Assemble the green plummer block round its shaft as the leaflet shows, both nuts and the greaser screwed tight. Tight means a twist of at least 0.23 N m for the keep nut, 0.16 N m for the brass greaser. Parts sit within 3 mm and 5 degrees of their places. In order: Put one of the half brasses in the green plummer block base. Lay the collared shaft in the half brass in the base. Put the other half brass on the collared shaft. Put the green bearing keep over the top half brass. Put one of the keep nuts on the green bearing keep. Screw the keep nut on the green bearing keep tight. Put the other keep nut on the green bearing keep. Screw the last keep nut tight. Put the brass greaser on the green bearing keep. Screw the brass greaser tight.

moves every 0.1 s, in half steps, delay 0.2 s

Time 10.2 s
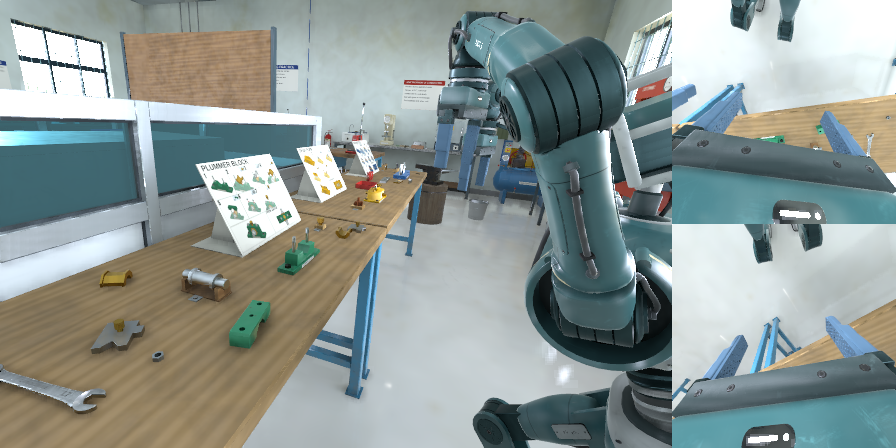C518 R586536448501600500432500427110e655494474 L555517399500600500432500427110e550492330

hold
R500496500 L500496500
R500484500e500484500 L500484500e500484500
R500468500e500466500 L500468500e500466500
R500456500e500456500 L500454500e500456500
R500448500e499456497 L500446500e501454503
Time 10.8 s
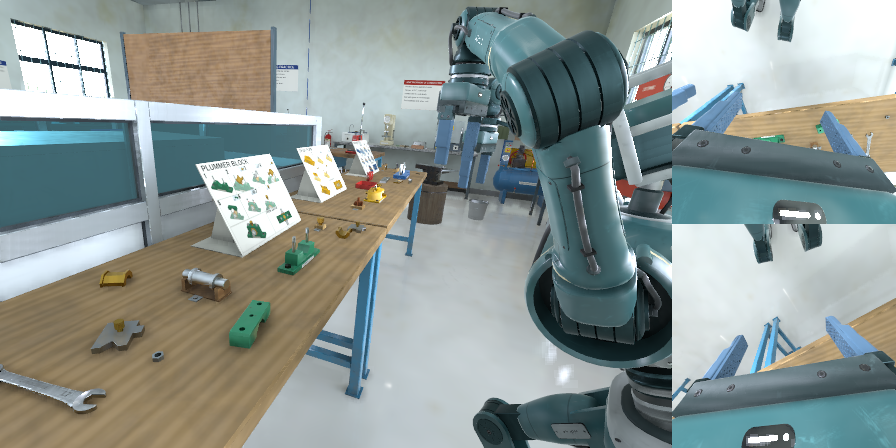C518 R586533448501600500432500427110e655493474 L555514399500600500432500427110e550491331

R500448500e499456497 L500450500e501456503
R500454500e498458499 L500456500e502458501
R500462500e500460500 L500462500e500460500
R500464500e500460500 L500462500e498460499
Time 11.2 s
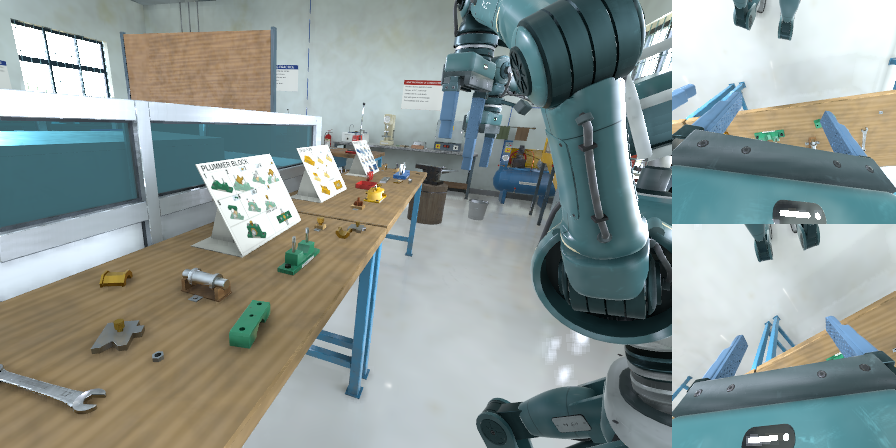C518 R586522448501600500432500427110e655483474 L555503399500600500432500427110e551481331

R500460500e500460500 L500460500e498460499
R500460500e499460502 L500462500e500460500
R500472500e501462503 L500472500e497462495
R500486500e501476503 L500486500e497476495
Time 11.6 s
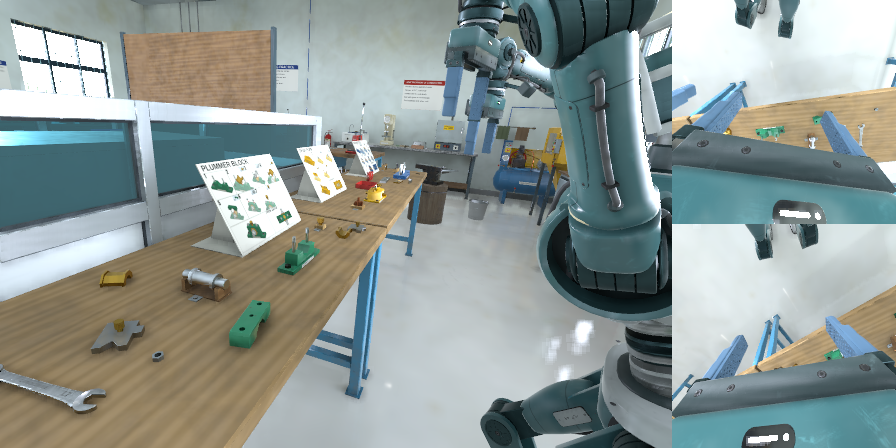C518 R586514448501600500432500427110e655474474 L555495399500600500432500427110e551472331

hold
R500500500
hold
hold
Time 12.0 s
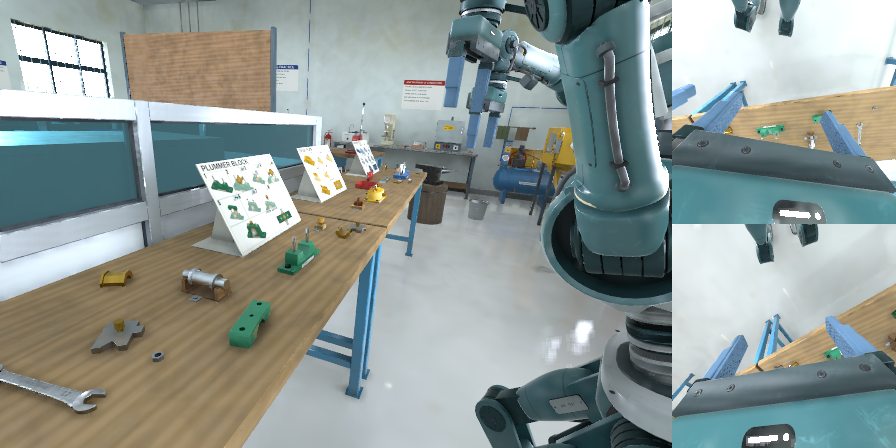C518 R586511448501600500432500427110e655469474 L555492399500600500432500427110e550467330

B501500501
B507500503
B517501507
B528502511
B537502515
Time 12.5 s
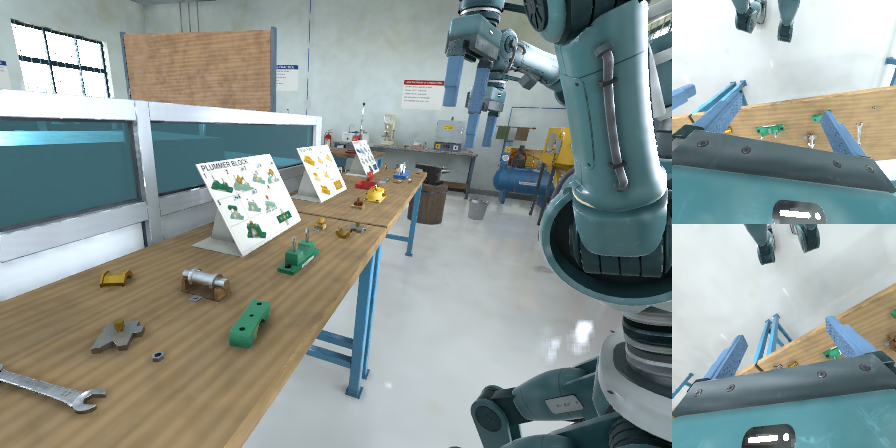C518 R585510449500600500433500426110e654469475 L554491400499600501432500426110e550467331

B545503518
B552504521
B558504523
B562504525
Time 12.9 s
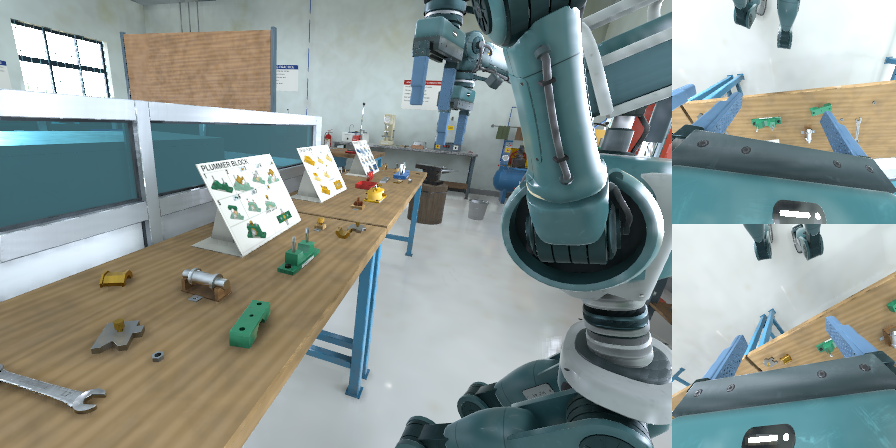C518 R568511457501600500436500423110e638469485 L539492406499600500436500423110e540467336

B565505527
B567505528
B567505528
B566505527
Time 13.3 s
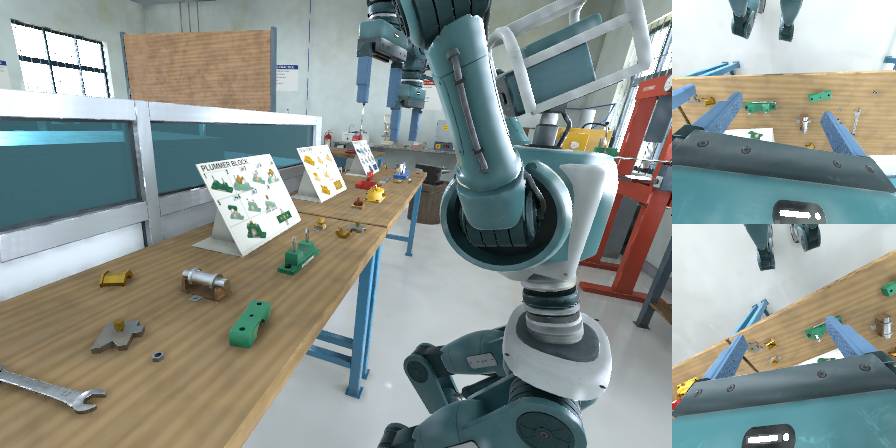C518 R540511468501600500442500418110e609469501 L515492415500600500442500418110e522467345

B562505525
B557504523
B551504521
B545503519
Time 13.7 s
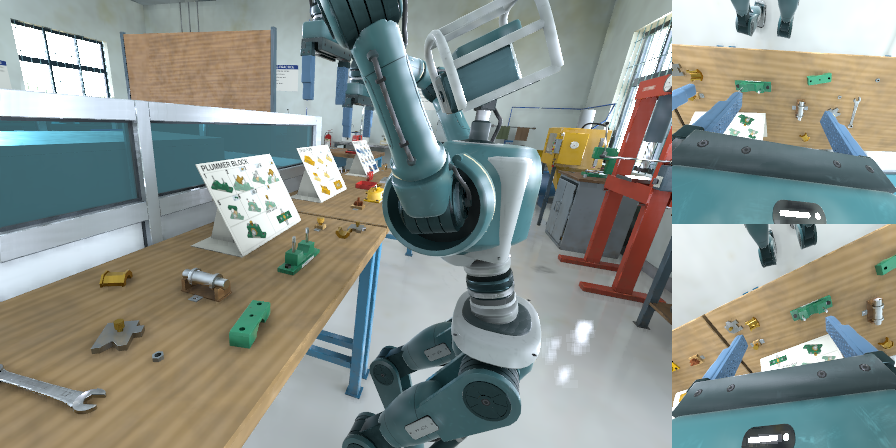C518 R510511477501600500449500414110e576469515 L490492423500600500449500414110e502467353

B537502515
B528502511
B518501507
B508500504
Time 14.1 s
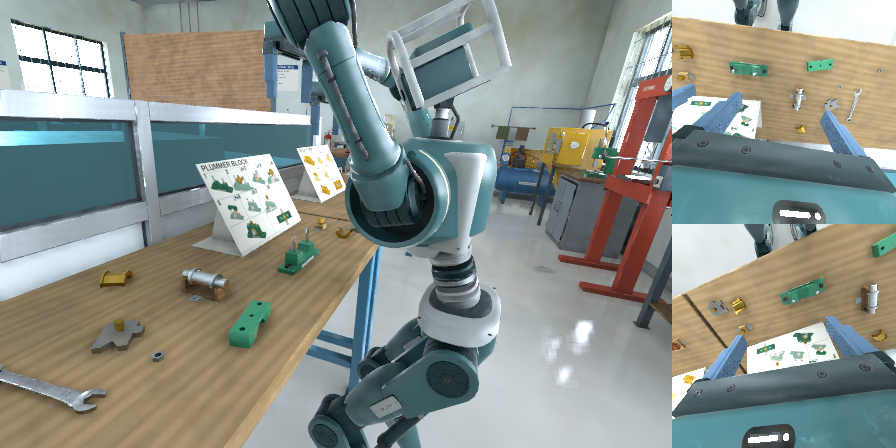C518 R491511481501600500454500411110e552469524 L474492426500600500453500412110e488467358

hold
hold
hold
hold
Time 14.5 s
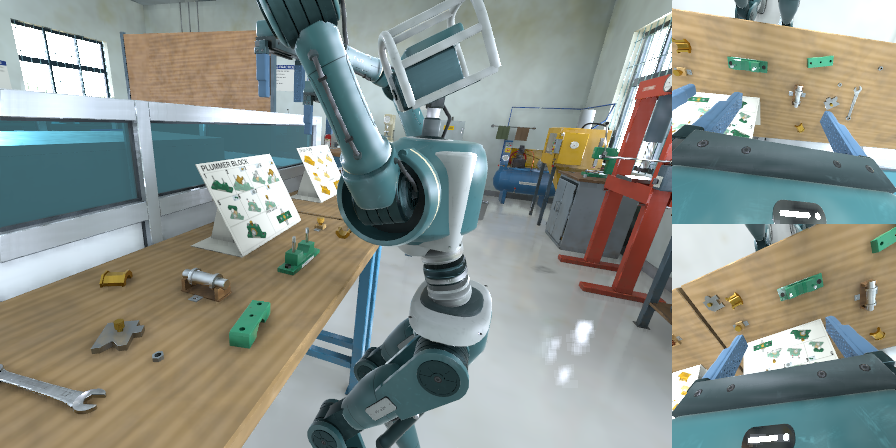C518 R487511482501600500455500411110e546469526 L470492426500600500454500411110e484467359

R506518513500498500497 L488522498500512500500e473520493
R516538528500496500492 L475548494500524500496e454536485
R521560545500494500500 L461572492501536498500e450544478
R527574555500492500495 L452588491500544500495e453548477
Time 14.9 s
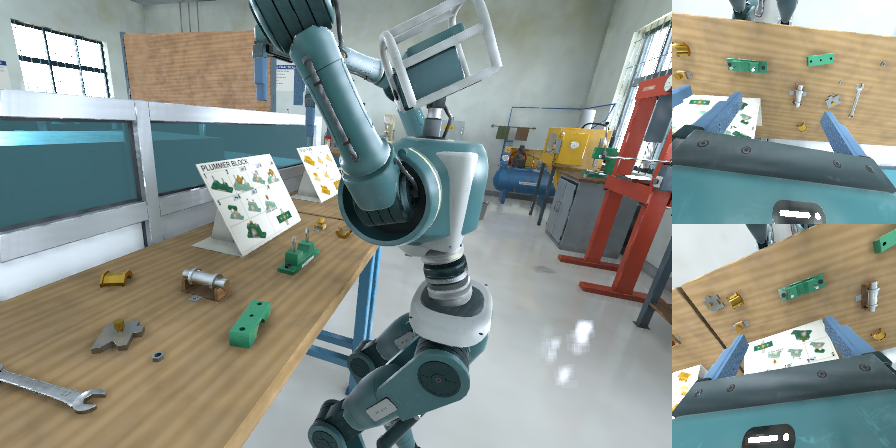C518 R488513484501600500456500410103e547470527 L469495426499600500449500414110e482468358

R531580560500492500500 L449596490500548500500e455552477
R532582563500492500494 L447598489500550500497e457554478
R533582561500492500500 L445600489500552500500e461554479
R533580561500492500495 L447598487500550500500e466554483
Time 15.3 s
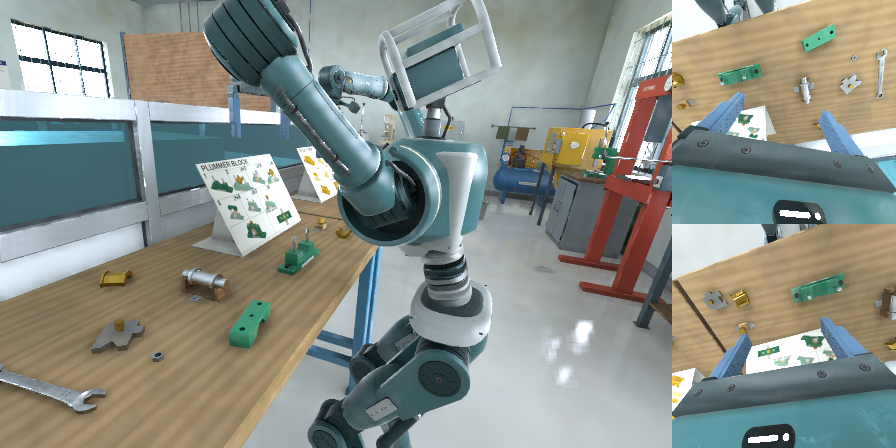C518 R494530496500600500461500408093e553477539 L458514424500600501423500436101e472479353

R533582561500492500500 L447598487500550500500e469554484
R531582560502492501495 L447598487500550500496e473552487
R533582561502492501500 L447600487500550500500e474550490
R532582563500490500495 L447600487500550500497e477546493
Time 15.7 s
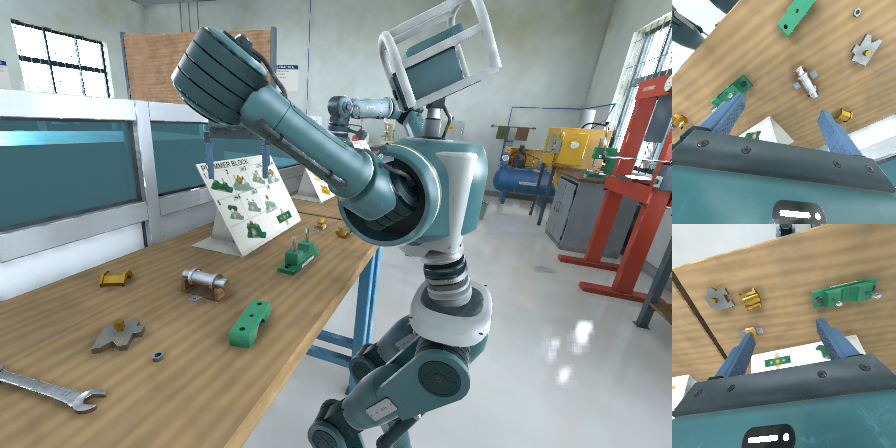C518 R501548509500600499467499406082e562488550 L446536421500600500405500469098e464491349

R531582560500492500500 L447598487500550500500
R529584555500492500497e541576528 L447598487499550502500
R523590545503494499500e531570522 L451600489499548502500
R517594533503496499500e518562516 L457598490500540500500
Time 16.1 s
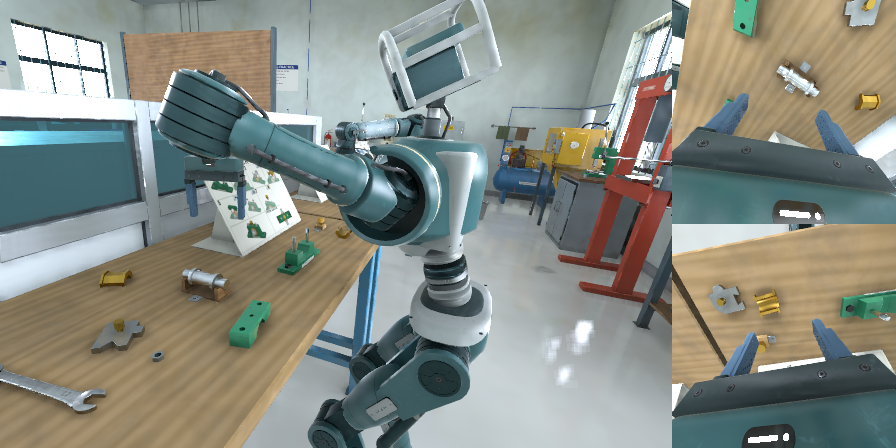C518 R508564521500600499472499404076e573502558 L436555419501600500400501502094e458501348

R507586517 L469590492500528500500
R503572505 L483576495500516500497
R502550501 L492554498502508501500
R500530500 L498534499
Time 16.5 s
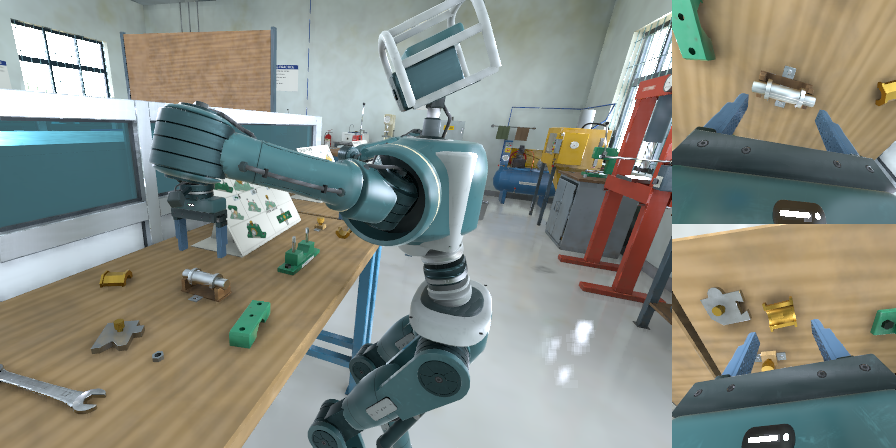C518 R511585528501600500476500403073e577515562 L426578417501600499406501533094e454510349

R500514500e497514501 L500516500499500502500
Re505518504
R500502500
L500500500
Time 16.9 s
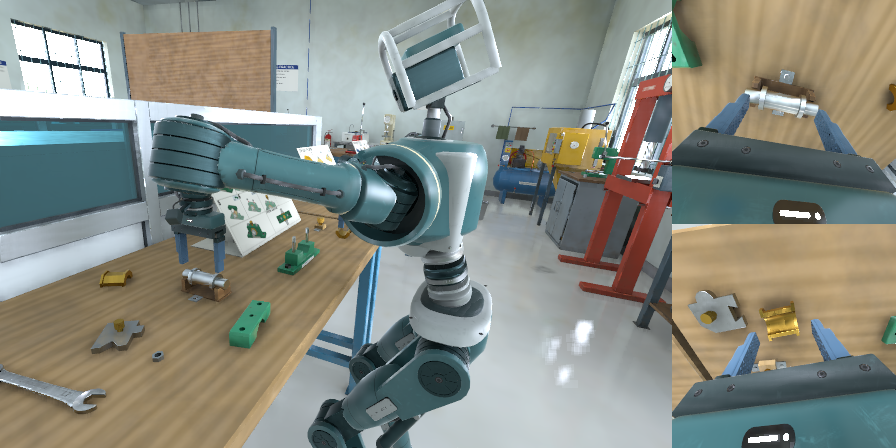C518 R511591528500600500476500403073e576519563 L426585417500600500406500535091e453514349

hold
hold
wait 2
R505514504
R508532507
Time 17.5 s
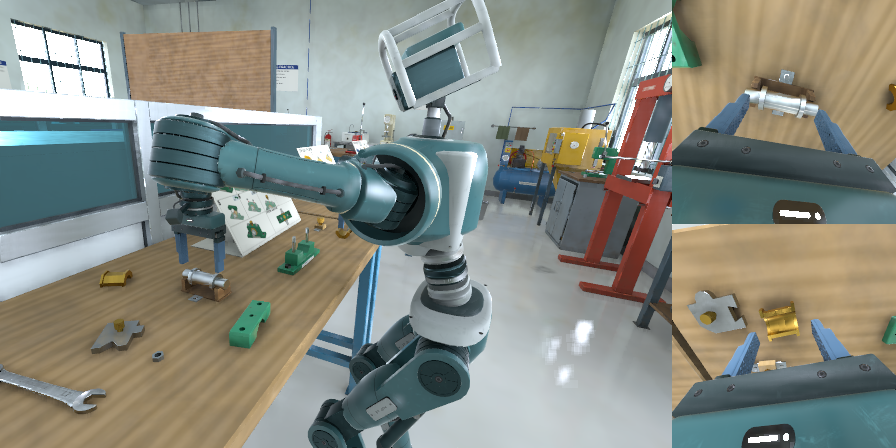C518 R511592528500600500476500403073e576520563 L426585417500600500406500535091e453514349

R507540504
R502540501
R500532500
R499522502
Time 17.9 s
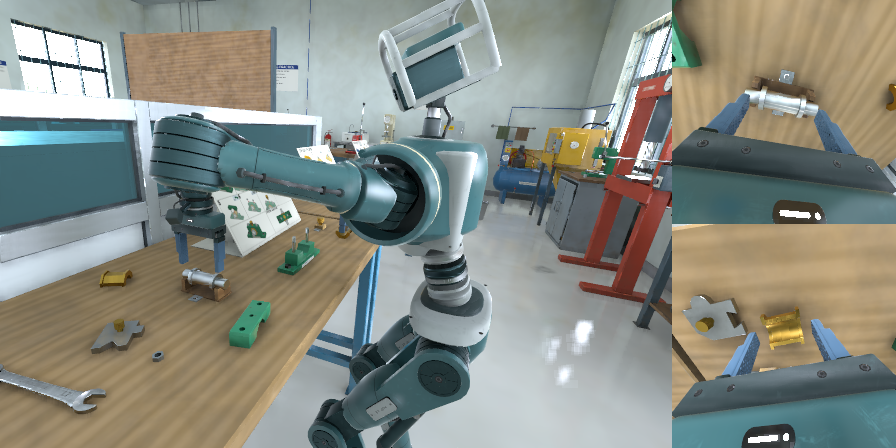C518 R513597529500600500476500403073e576522563 L426585417500600500406500535091e453514349

R500512500
R500504500e504510501
hold
hold
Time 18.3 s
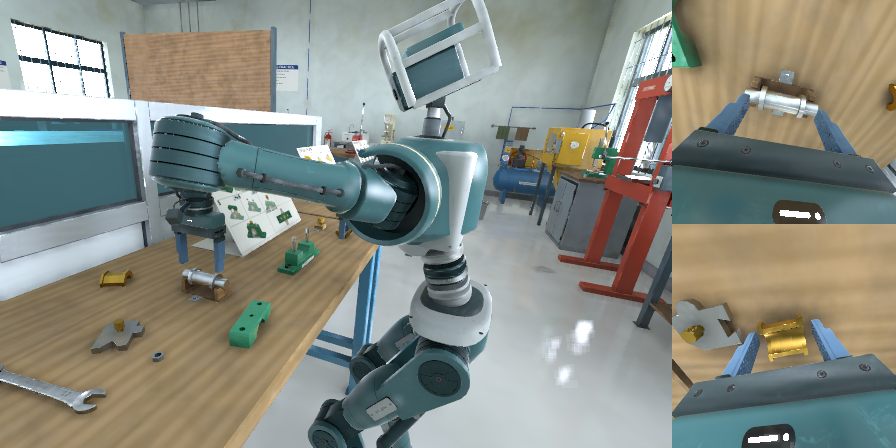C518 R513602529500600500476500403073e575524563 L426585417500600500406500535091e453514349

hold
R500500500500500500460
R500500500500500500460
R500500500500500500460
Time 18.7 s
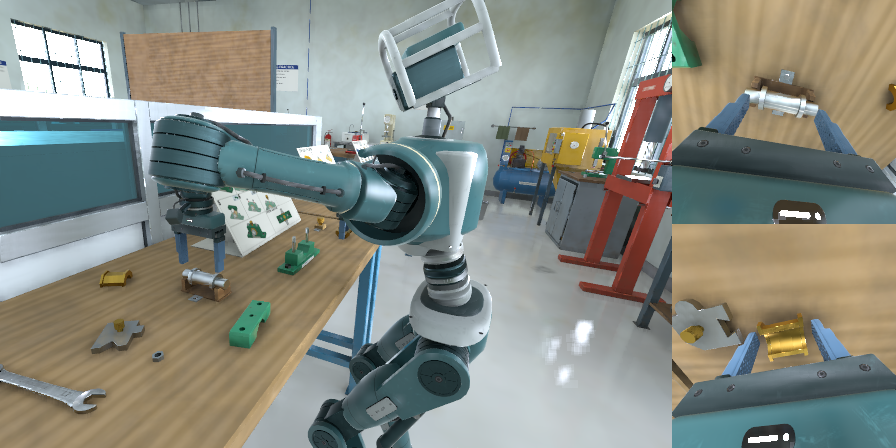C518 R513602529500600500476500403073e575525563 L426585417500600500406500535091e453514349

R500500500500500500460
R500500500500500500460
R500500500500500500490
R500488500500500500490
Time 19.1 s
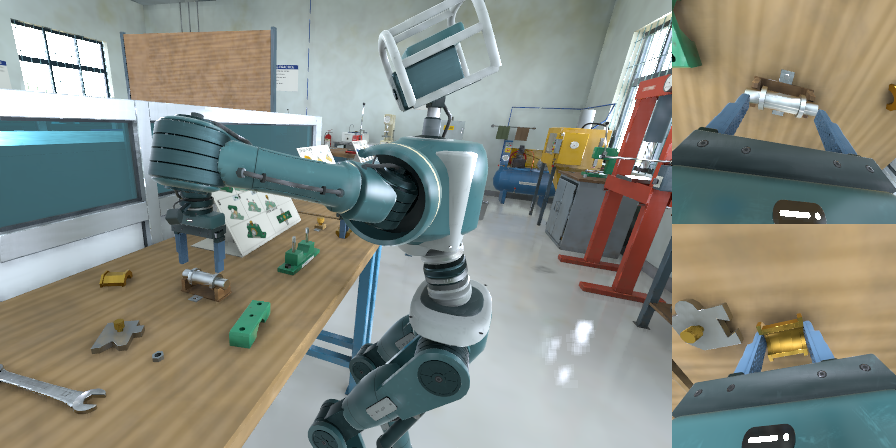C518 R513602529500600500476500403051e575525563 L426585417500600500406500535091e453514349

R500468500500500500490
R500440500
R500414500
R495402490500506500500
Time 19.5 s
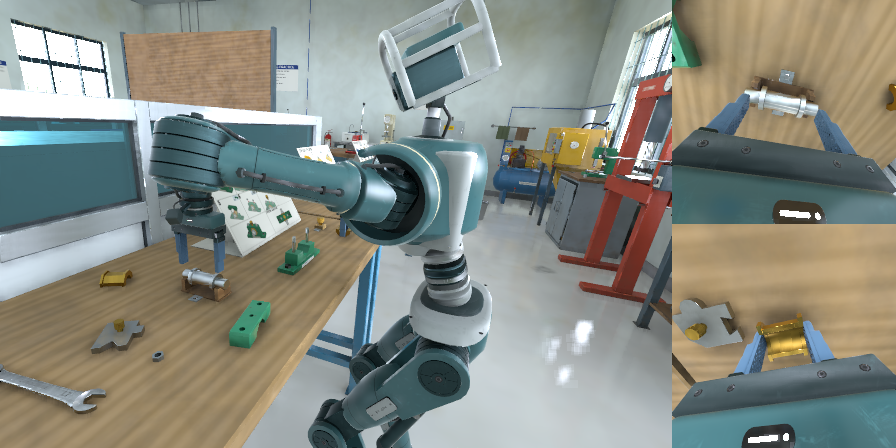C518 R513600529500600500476500403051e576524563 L426585417500600500406500535091e453514349

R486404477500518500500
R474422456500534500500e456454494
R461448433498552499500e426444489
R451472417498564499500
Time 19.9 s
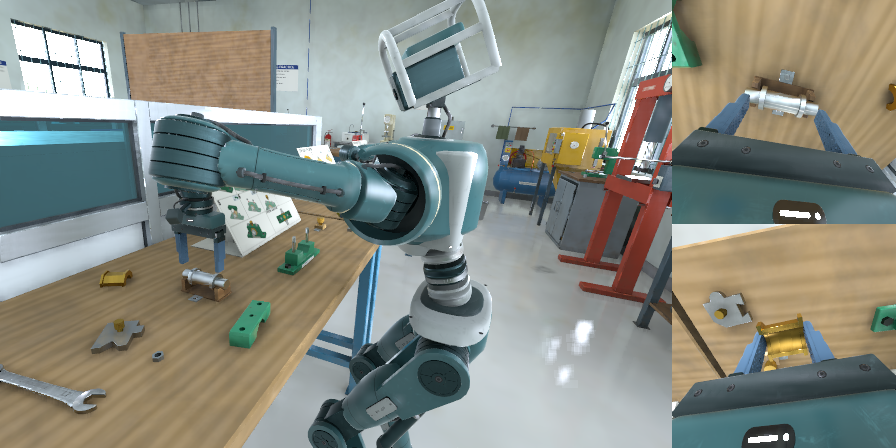C518 R511580527500600500470500405051e577519563 L426585417500600500406500535091e453514349

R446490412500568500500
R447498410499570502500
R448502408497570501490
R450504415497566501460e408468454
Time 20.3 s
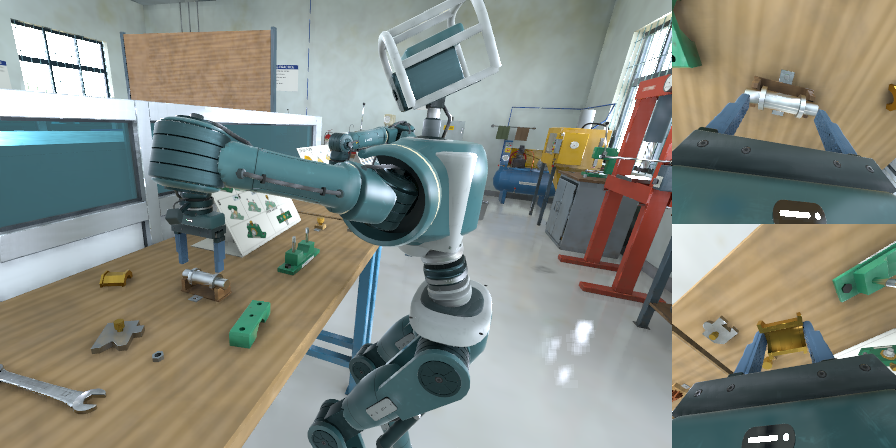C518 R502572510501600501432501427041e558508559 L426585417500600500406500535091e453514349

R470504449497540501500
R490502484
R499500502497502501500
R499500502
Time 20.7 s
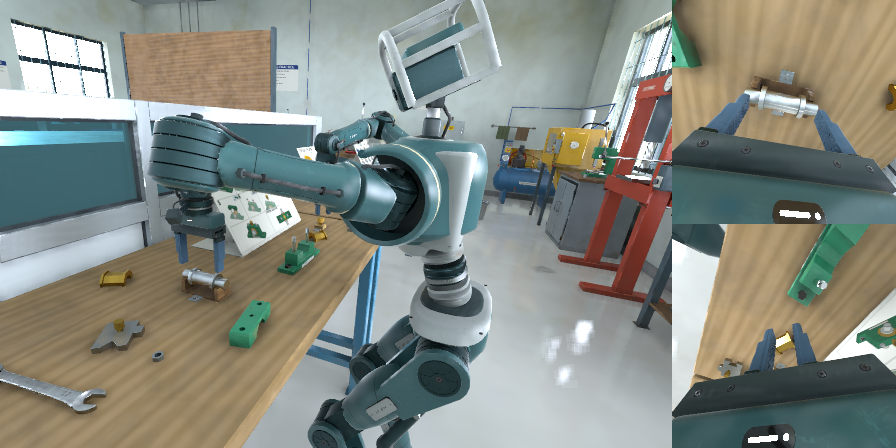C518 R492573494501600501407501463021e539502550 L425585417500600500406500535091e453514349

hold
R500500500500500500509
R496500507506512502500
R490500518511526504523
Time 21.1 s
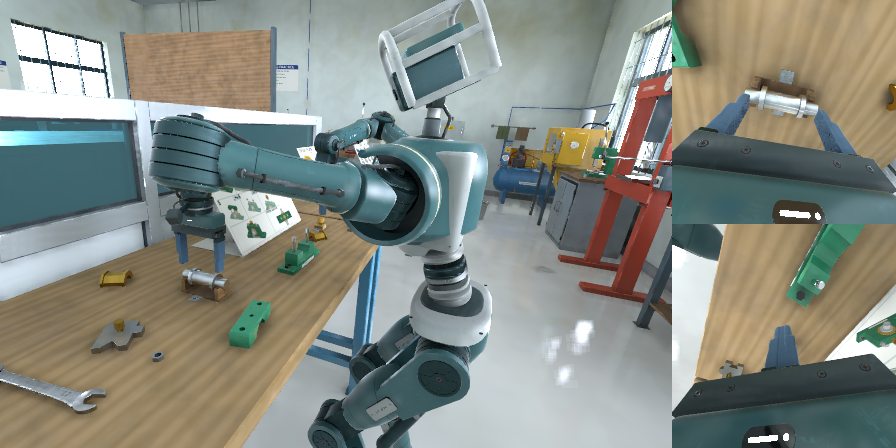C518 R492573494500600500407500464000e539502550 L426585417500600500406500535091e453514349

R483500528520542504500
R480500536529558503522
R479500539531566501500e464468461
R479498539532566498522
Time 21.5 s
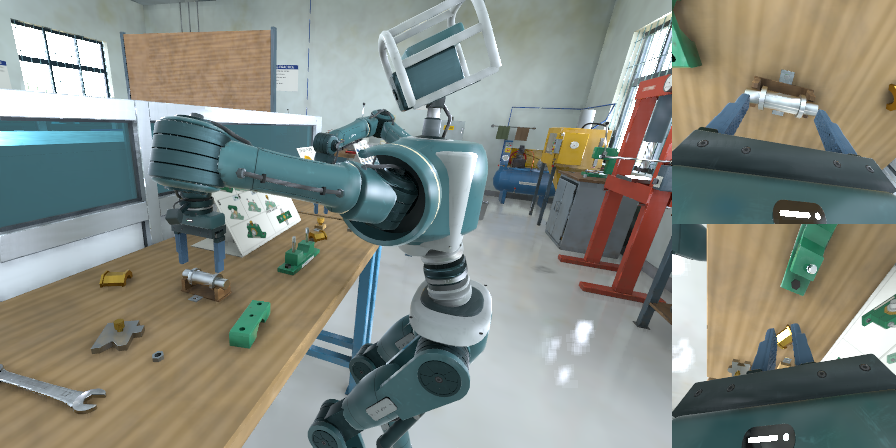C518 R490573497499600508402500482023e538500549 L426585417500600500406500535091e453514349

R481498540532566493500
R483498539530566491522
R486498538528566486500
R487500534527564481513
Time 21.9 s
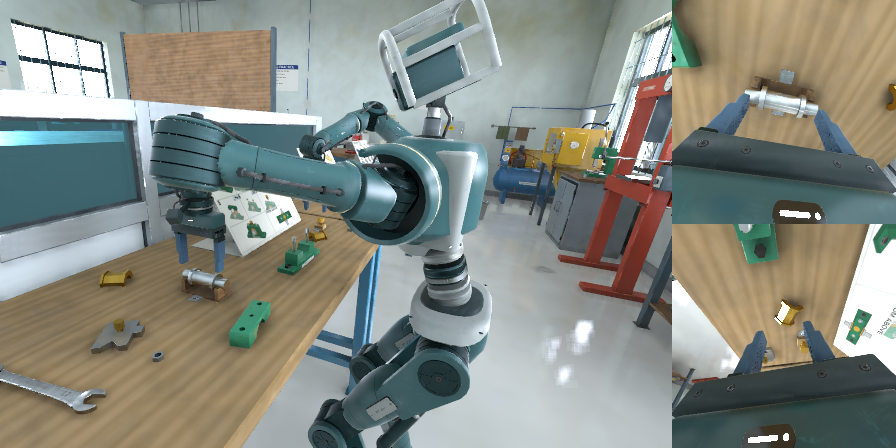C518 R486573505508596528403501525052e529494540 L426585417500600500406500535091e453513349

R490530526520552483500
R493566517512536489500e457542478
R497580510506518494500
R499574502
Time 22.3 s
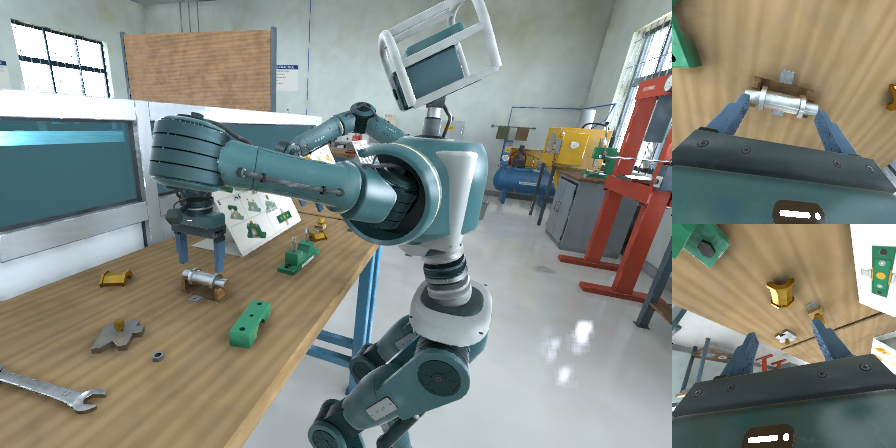C518 R483575513538585537430501571076e519498532 L426585417500600500406500535091e453513349

R500554500
R500534500
R500518500
hold
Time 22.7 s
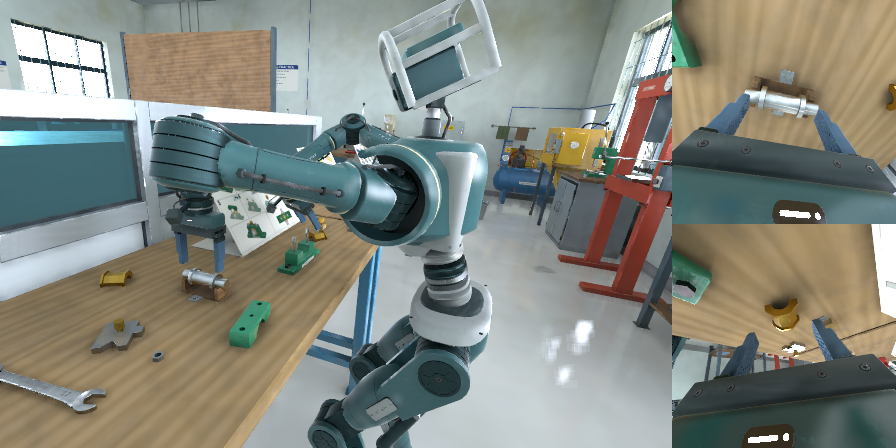C518 R482590514544583536436501577076e513507530 L426585417500600500406500535091e453514349

R500502500
hold
hold
hold
hold
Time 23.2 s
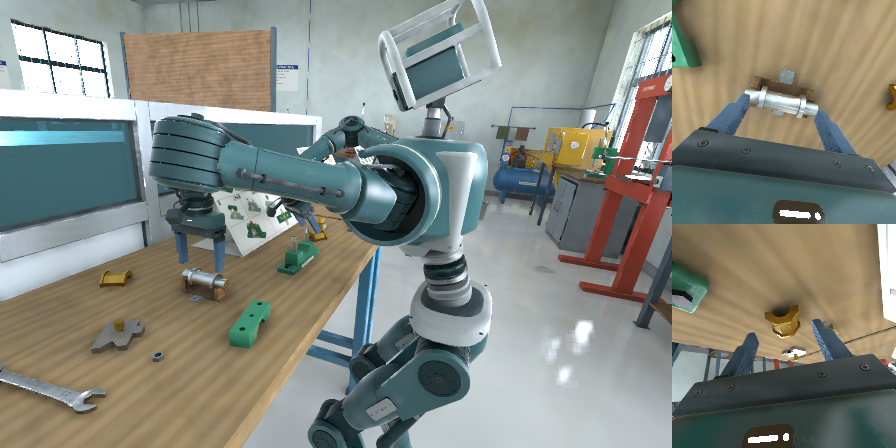C518 R482592514543583536435500576076e512508530 L426585417500600500406500535091e453514349

R507510504
R513520511500502500500
R517524514e507516517
R515522513e508526521
R513524511e508524519
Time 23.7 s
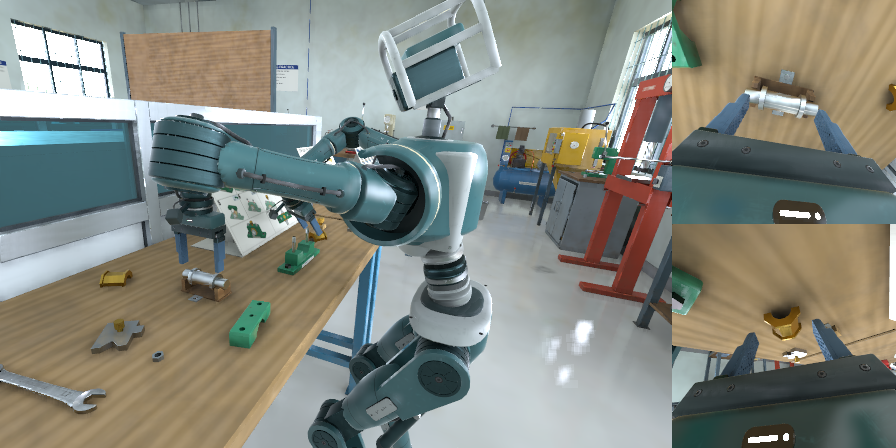C518 R484595516543583536436500577076e513509532 L426585417500600500406500535091e453514349

R512524510
R510520509
R508514507
hold
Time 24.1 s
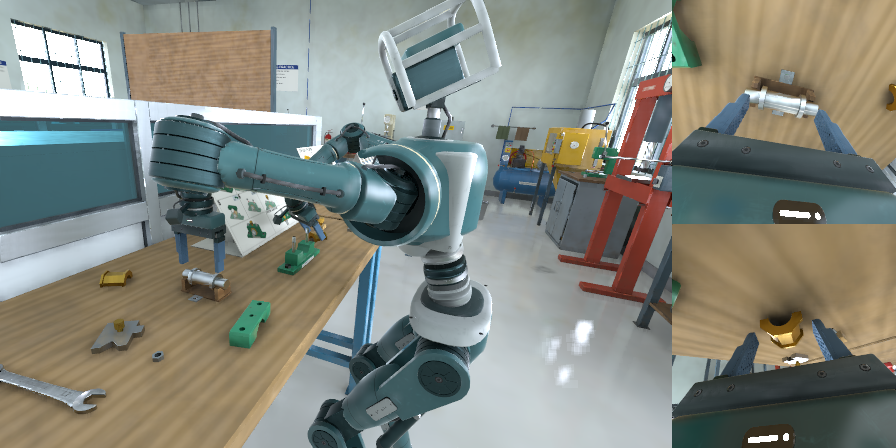C518 R487600518543583536436501577076e515513535 L426585417500600500406500535091e453514349

R502502501
hold
hold
R500500500500500500460
R500500500500500500460
R500500500500500500460
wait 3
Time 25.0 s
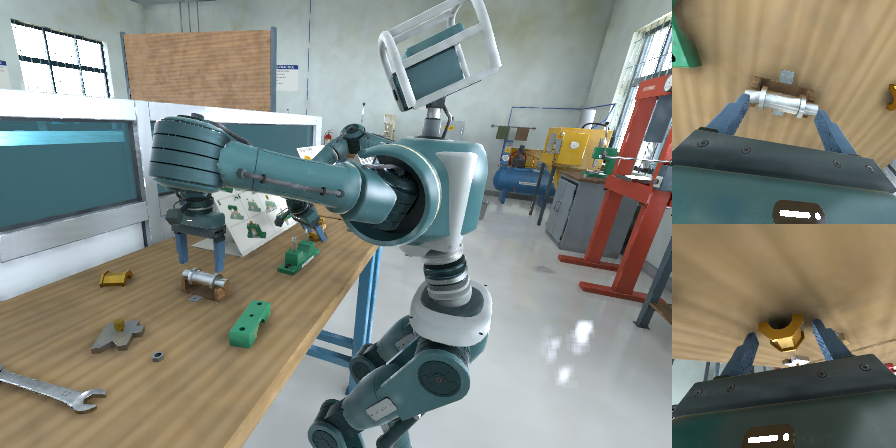C518 R488602519543583536436500577076e515514536 L426585417500600500406500535091e453514349

R500500500500500500460
R500500500500500500460
R500500500500500500460
R500500500500500500460
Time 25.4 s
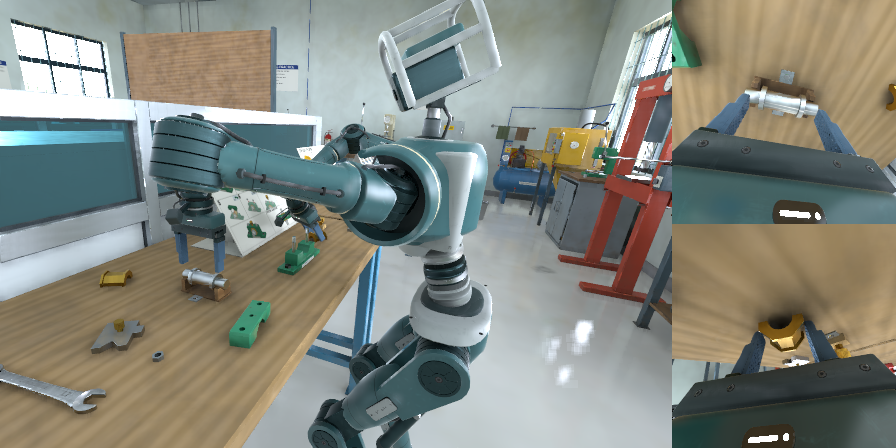C518 R488602519543583536436500577052e515514536 L426585417500600500406500535091e453514349

R500500500500500500490
R500500500500500500490
R500486500500500500490
R500464500
R500448500495500509500
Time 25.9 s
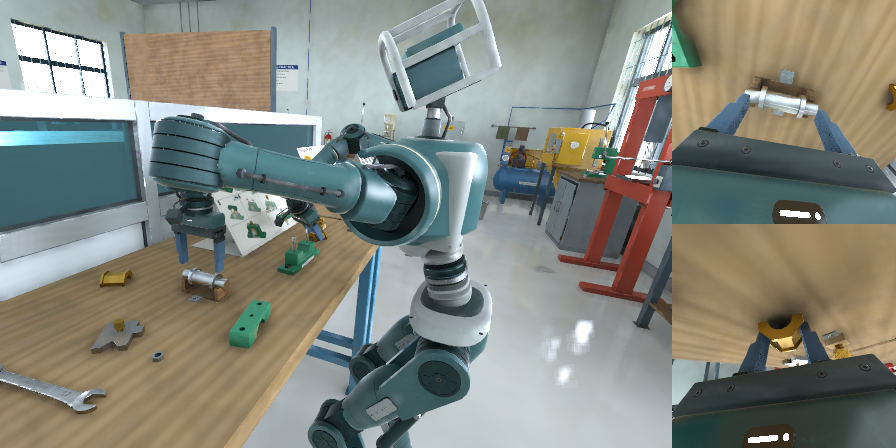C518 R488602519543583536436500577044e515514536 L426585417500600500406500535091e453514349

R500450500483500520500
R501464503473500533500
R501486503465500543500
R502498501460500548500
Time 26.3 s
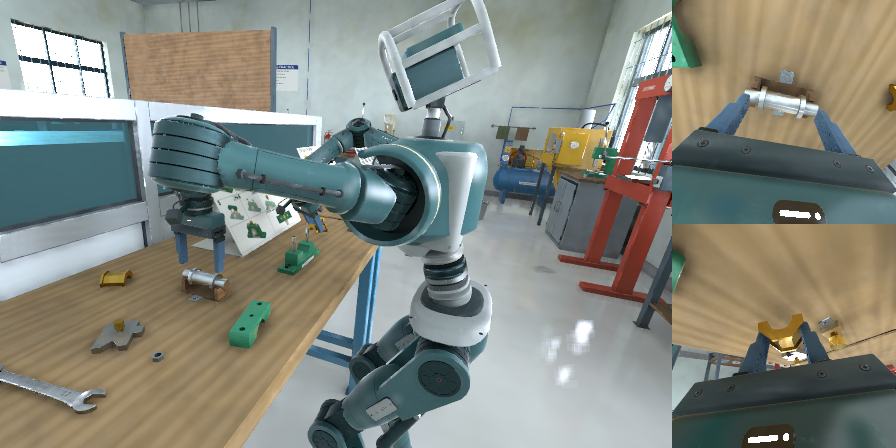C518 R488593519537588531436500577044e521508541 L425585417500600500406500535091e453514349

R502502501460500548500
R499498502460500548500
R502498501460500548500e627542543
R502496501460500548500
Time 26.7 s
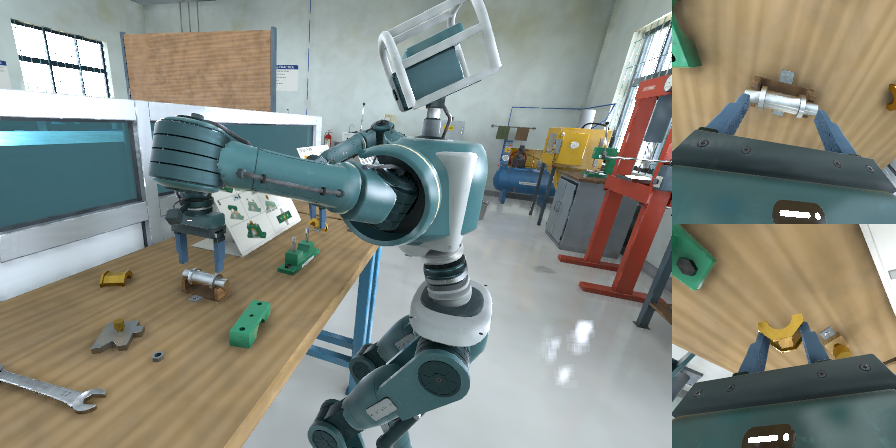C518 R488591519504600503436500577044e545510556 L426585417500600500406500535091e453514349

R502494501460500548500
R504492501460498548500
R504490501460498548500
R505490504463500545500
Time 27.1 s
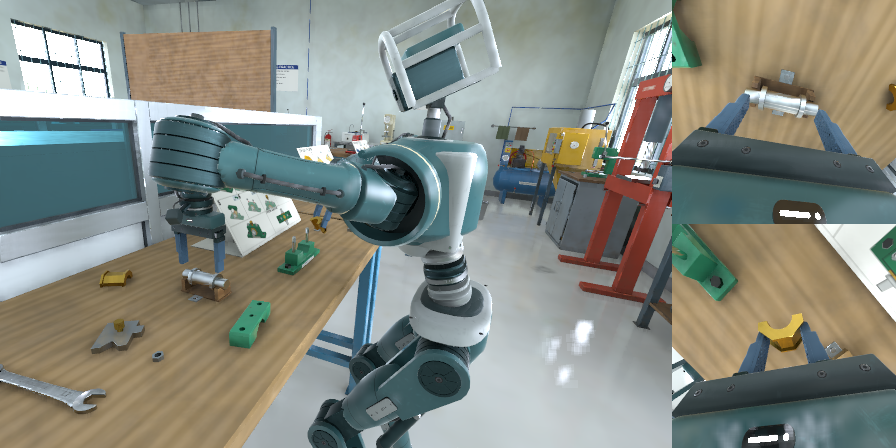C518 R489591519468591473436500577044e573521563 L426585417500600500406500535091e453514349

R505492506468500540500
R503500505478500529500
R501510503487500515500
R499514502494500506500
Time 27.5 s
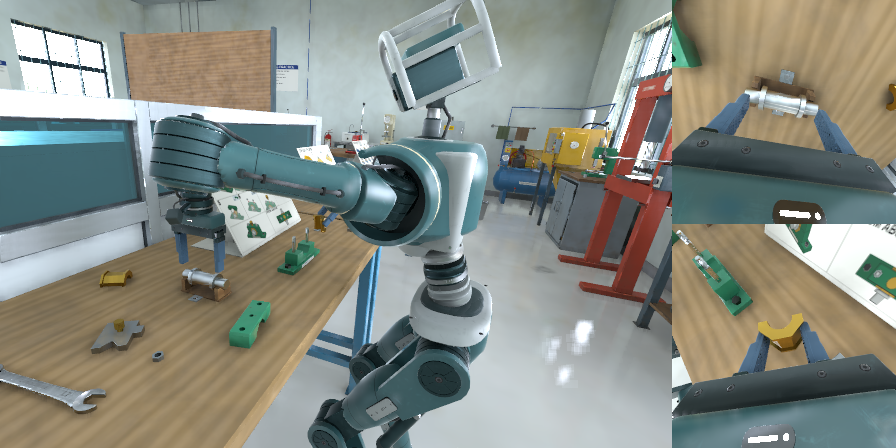C518 R489589520441564450436500577044e592531561 L426585417500600500406500535091e453514349

R500508500
R501502498
R501500498
R500500500499500502500
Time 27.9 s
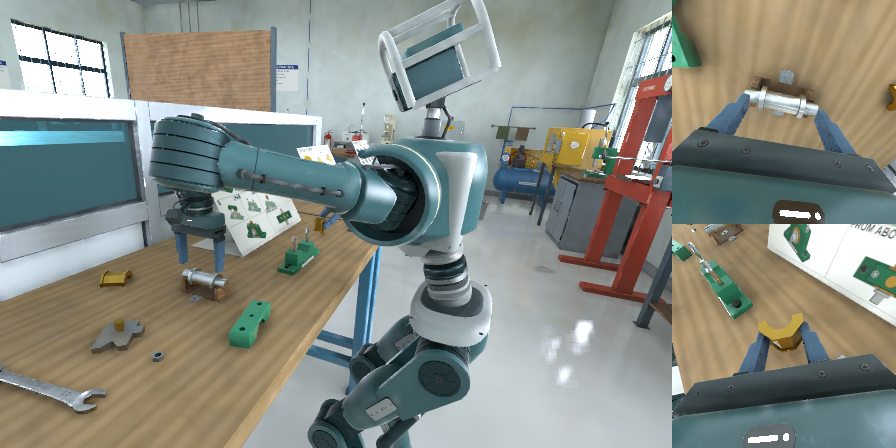C518 R489591520437556447436500577044e593532561 L426585417500600500406500535091e453514349

R500500500
hold
hold
hold
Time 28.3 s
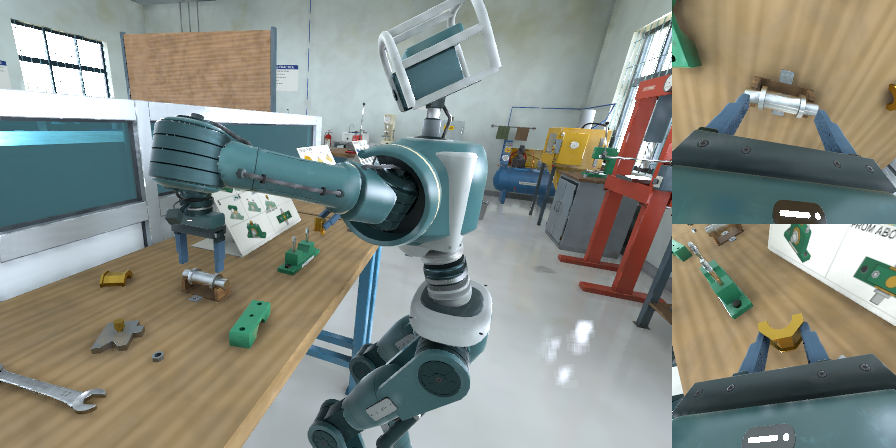C518 R489591520436556447436500577044e593532561 L426585417500600500406500535091e453514349

hold
R502508501
R502518501
R500520500
R499516502
R502512501
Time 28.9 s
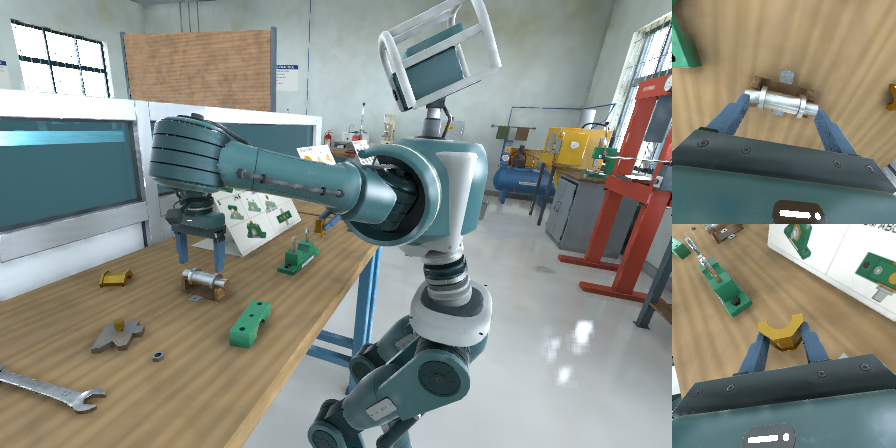C518 R490593520436556447436500577044e593533561 L426585417500600500406500535091e453514349

R500508500
R500506500
hold
hold
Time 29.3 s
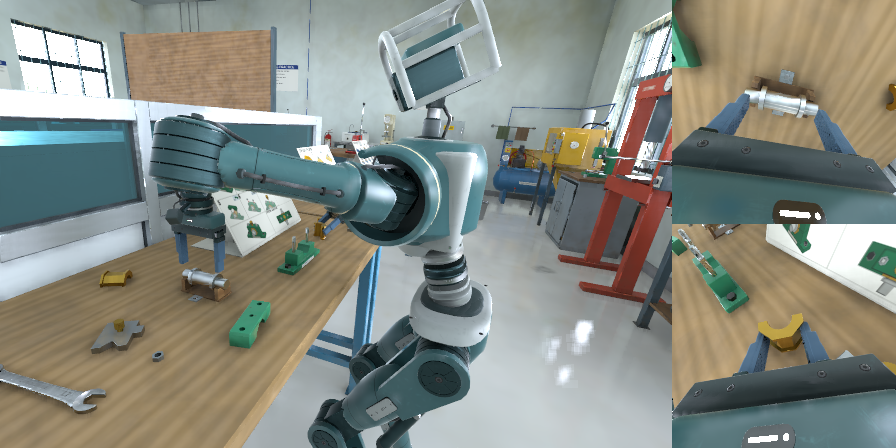C518 R490597520436556447436500577044e592533561 L426585417500600500406500535091e453514349

R500500500501500498527
hold
R500500500500500500500
hold
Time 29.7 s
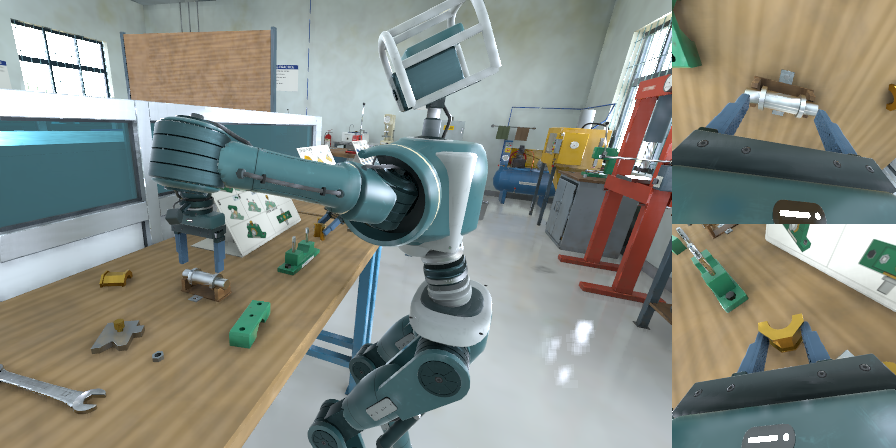C518 R490597520437556447436500577050e591534561 L426585417500600500406500535091e453514349

hold
hold
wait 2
R510492507
R520484515
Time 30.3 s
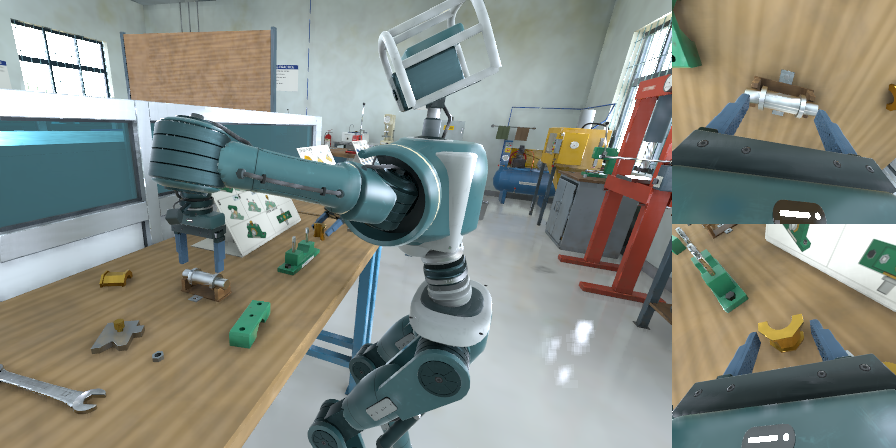C518 R490597520437556447436500577071e591534561 L426585417500600500406500535091e453514349

R525478521
R523474520
R519466514
R512460510
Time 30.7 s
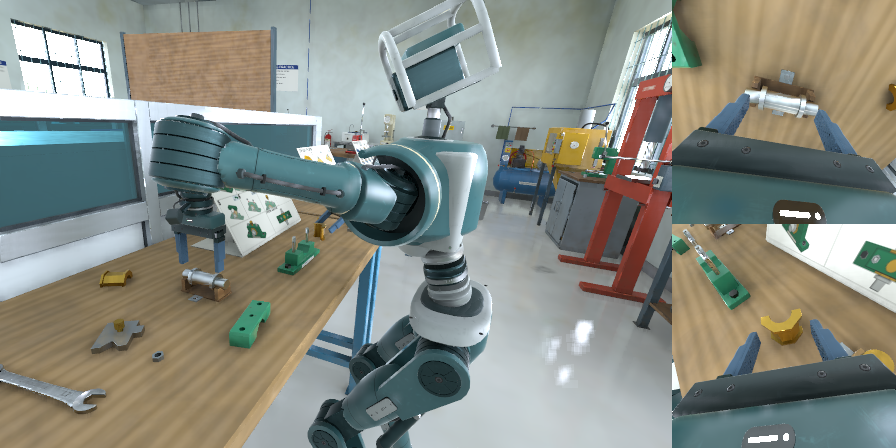C518 R493594523436556447436500577071e597533560 L426585417500600500406500535091e453514349

R506468506
R501478503
R501490498
hold
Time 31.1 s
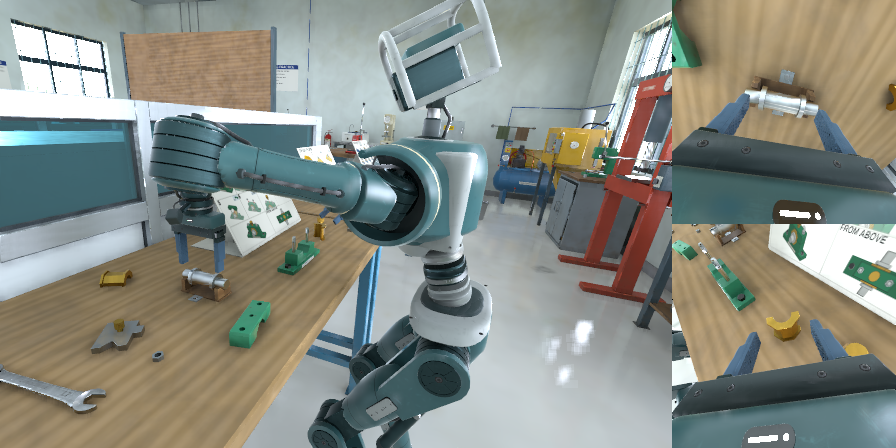C518 R496586526436556447436500577071e603532557 L426585417500600500406500535091e453514349

hold
hold
R500474500
R498448499501500498500
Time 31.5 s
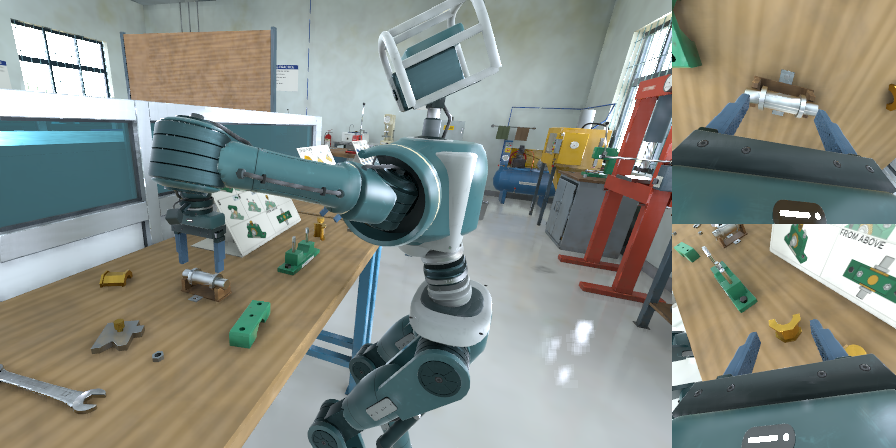C518 R496585525437556447436500577071e603532557 L426585417500600500406500535091e453514349

R495434494511500487500
R490438491524498472500
R485466489537500455500e422472528
R481496486545502445503e380454533
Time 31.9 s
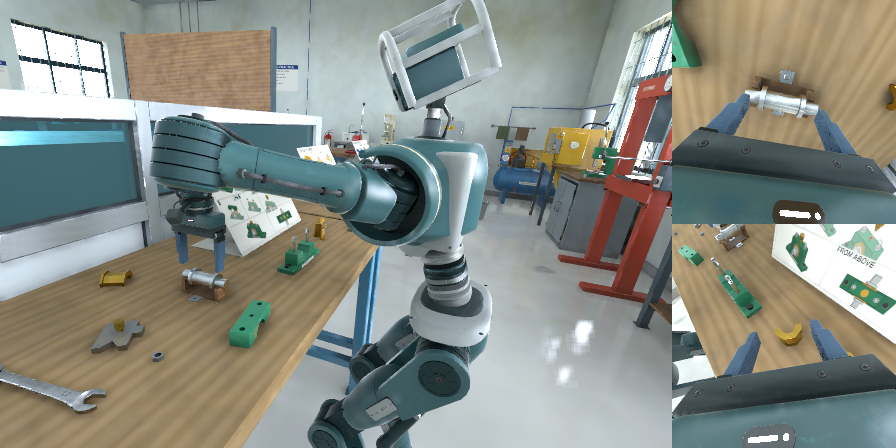C518 R496574525441563450436501577071e604532557 L426585417500600500406500535091e453514349

R481508488548502442500e358436524
R483508488549502440500e343430507
R485504487550502440500
R485502487550500440500
